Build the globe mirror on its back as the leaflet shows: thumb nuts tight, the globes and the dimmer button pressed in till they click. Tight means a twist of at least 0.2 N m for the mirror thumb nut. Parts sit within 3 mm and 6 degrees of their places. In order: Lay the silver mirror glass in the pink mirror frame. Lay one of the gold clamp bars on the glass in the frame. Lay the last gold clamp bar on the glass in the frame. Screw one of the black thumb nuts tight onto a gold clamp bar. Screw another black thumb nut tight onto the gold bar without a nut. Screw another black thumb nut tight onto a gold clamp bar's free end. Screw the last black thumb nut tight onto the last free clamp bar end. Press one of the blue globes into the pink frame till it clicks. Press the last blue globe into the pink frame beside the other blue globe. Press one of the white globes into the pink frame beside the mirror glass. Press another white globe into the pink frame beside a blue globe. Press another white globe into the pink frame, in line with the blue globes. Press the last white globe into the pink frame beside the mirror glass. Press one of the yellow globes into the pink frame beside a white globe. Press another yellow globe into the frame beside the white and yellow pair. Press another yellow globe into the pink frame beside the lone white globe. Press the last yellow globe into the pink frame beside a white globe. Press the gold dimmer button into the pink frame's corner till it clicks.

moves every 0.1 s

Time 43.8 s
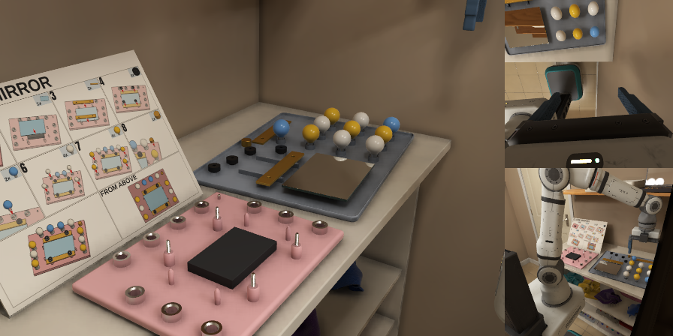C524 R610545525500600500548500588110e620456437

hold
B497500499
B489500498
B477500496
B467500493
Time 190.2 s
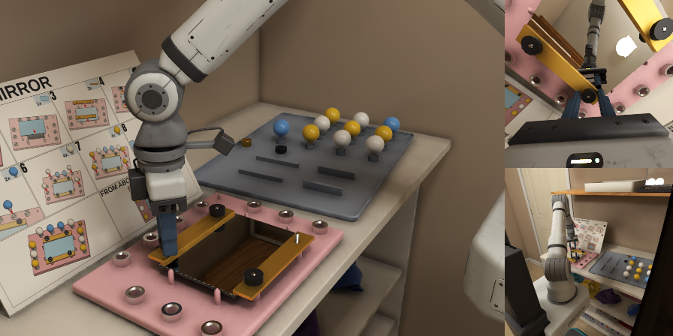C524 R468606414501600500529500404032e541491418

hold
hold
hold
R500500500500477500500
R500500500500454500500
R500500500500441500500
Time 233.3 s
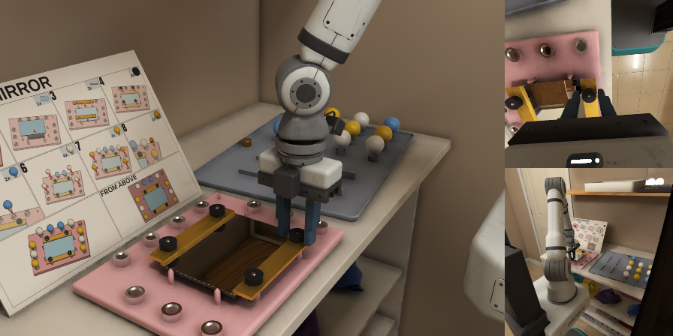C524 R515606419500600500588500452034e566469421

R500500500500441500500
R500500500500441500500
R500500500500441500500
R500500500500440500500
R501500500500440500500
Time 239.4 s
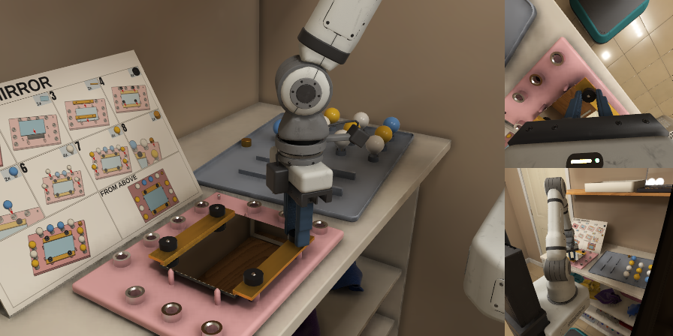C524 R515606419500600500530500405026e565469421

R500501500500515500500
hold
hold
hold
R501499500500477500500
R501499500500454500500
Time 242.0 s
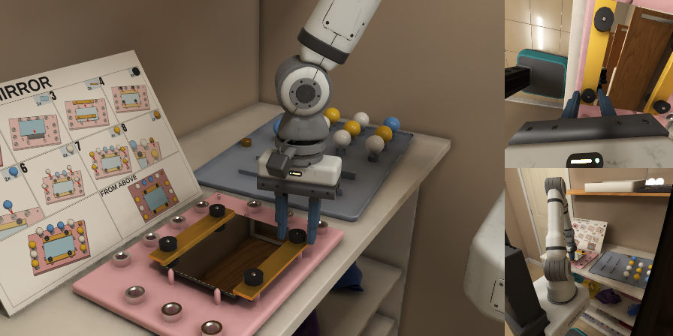C524 R515606419501600500402501520034e565469421

R500499500500440500500
R500499500500441500500
R500500500500441500500
R500500500500441500500
R500500500500441500500
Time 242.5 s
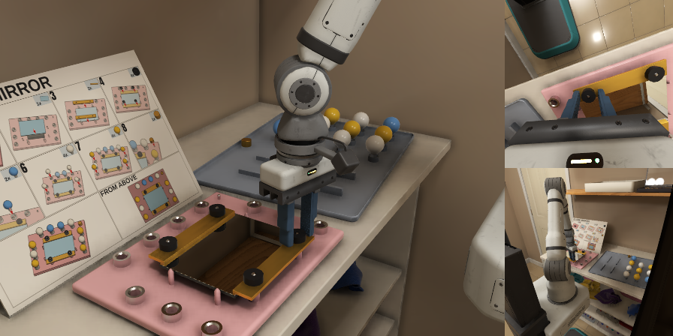C524 R515606419501600500434501425034e565469421

R500499500500445500500
R500500500499464500500
R500500500499485500500
hold
R500499500500500501466
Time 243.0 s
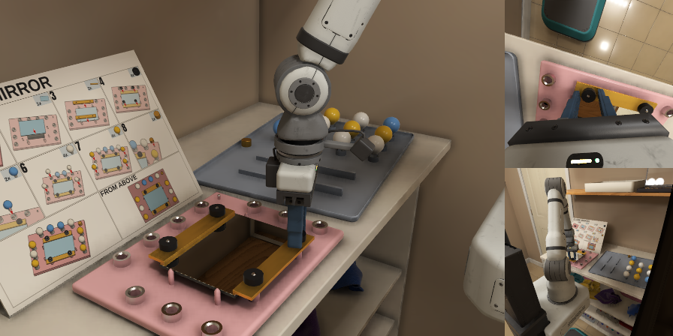C524 R515606419501600500481500402034e565469421

hold
hold
hold
hold
hold
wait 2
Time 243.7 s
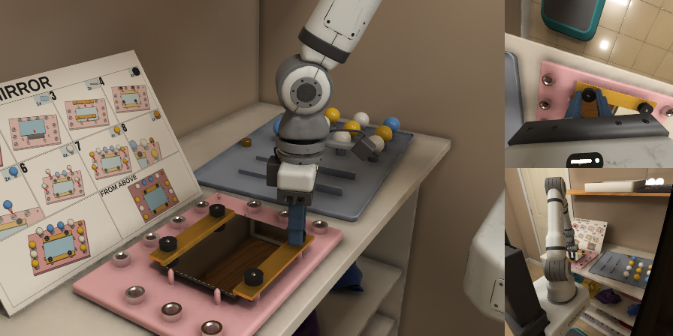C524 R515606419500600500481500402025e566469421

R500500500500523499500
R500500500500546499500
R500500500500559500500
R500500500501559500500
R500500499501559500500
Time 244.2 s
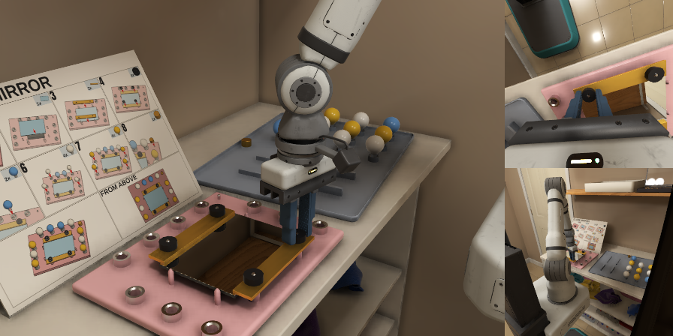C524 R515606419500600500421500439025e566469421

R500501499500559500500
R500501499500560500500
R500501499500560500500
R500501499500559500500
R500501499500559500500
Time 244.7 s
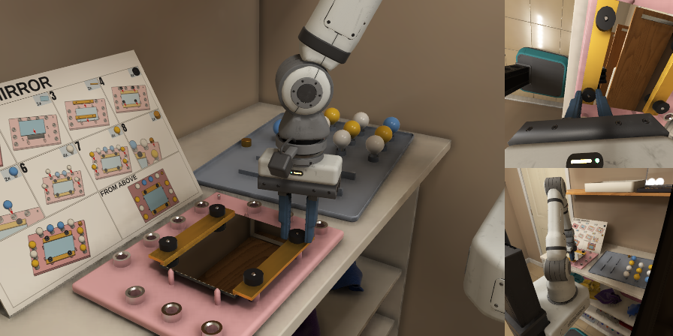C524 R515606420500600500408500538025e566469421

R499501499500559500500
R499501499500559500500
R499501499500559500500
R499501500500560500500
R499501500500560500500
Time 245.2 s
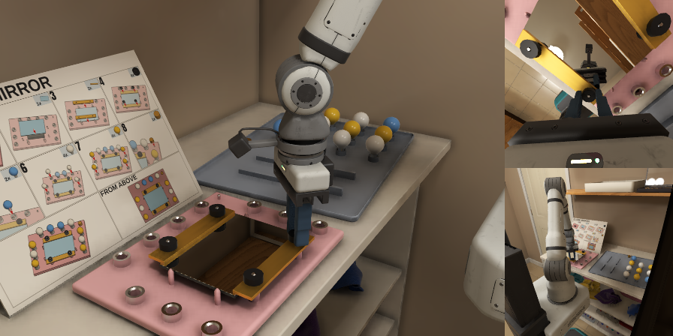C524 R515606419501600500486500599025e566469421

R499501500500559500500
R499501500500559500500
R499501500500559500500
R499501500501560500500
R499501500501560500500
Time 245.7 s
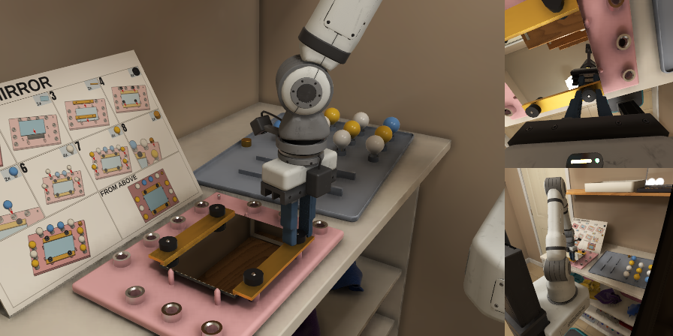C524 R515606419500600500579500562025e566469421

R499501500500559500500
R499501500500559500500
R500501500500559500500
R500501501500559500500
R500501501500559500500
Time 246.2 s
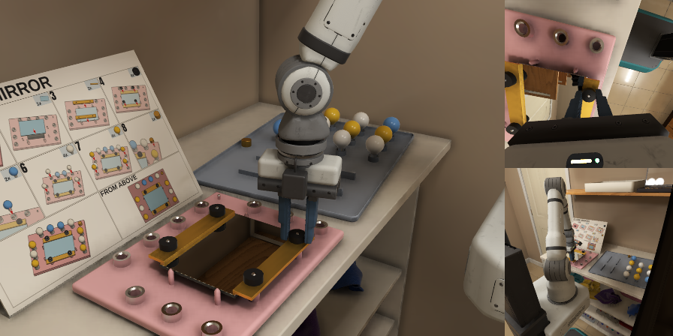C524 R515606419500600500596500473025e566469421

R500501500500560500500
R500501500500560500500
R500501500500556500514
R500501500500536500509
R500501500500515500500
